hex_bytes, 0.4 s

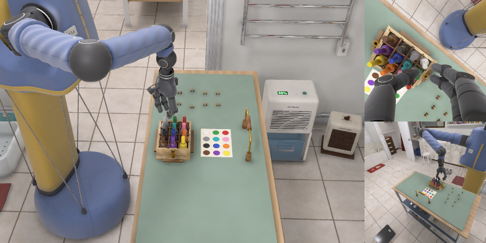R -67 1182 1429, -3 100 4, -52 -5 85, 25, tips 0 -24 177, 15 23 178, -15 22 178. Base. Camera 1309, 0 66 75, 100 0 0

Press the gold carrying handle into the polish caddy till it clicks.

8017FA7CD800800800D0F8007E380380081780380081C7FF800800800
